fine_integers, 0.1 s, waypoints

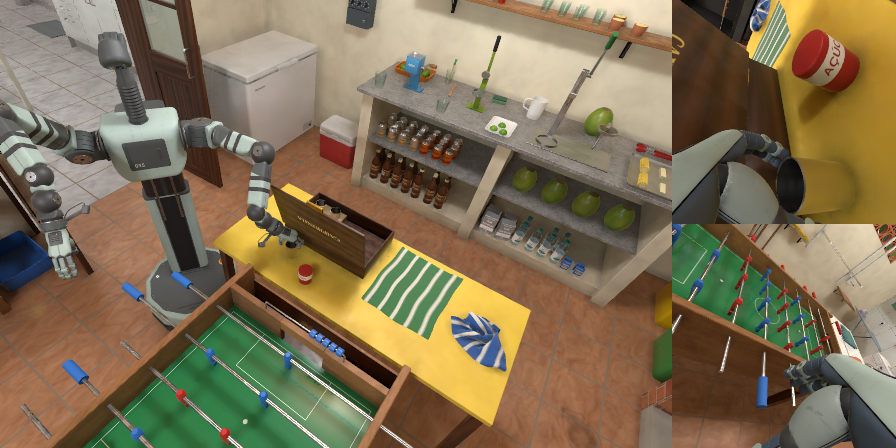R 520 -248 318, 0 0 -100, 100 0 0, 81, tips 13 -10 103, 18 89 104, 3 90 105, -11 90 102. L 438 468 70, -26 14 -96, -45 -89 -1, 69, tips 13 1 104, 20 -80 105, 6 -80 105, -8 -34 55. Base. Camera 1456 173 1281, -63 31 -71, 36 93 8
51961,-24753,31823,-22207,-22219,20,8060,1253,-1034,10330,1775,8898,10428,330,8962,10528,-1055,8989,10218,43834,46836,6961,-29498,7059,4365,6873,1263,133,10420,1965,-7983,10546,561,-8019,10517,-812,-3395,5525,0,0,0

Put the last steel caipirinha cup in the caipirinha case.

51877,-24686,31879,-22208,-22219,6,8060,1251,-1032,10330,1776,8896,10428,329,8961,10529,-1056,8988,10219,43746,46909,6072,-29450,7161,4317,6904,1274,197,10417,1962,-8002,10543,557,-8038,10517,-812,-3384,5492,10,-21,-4
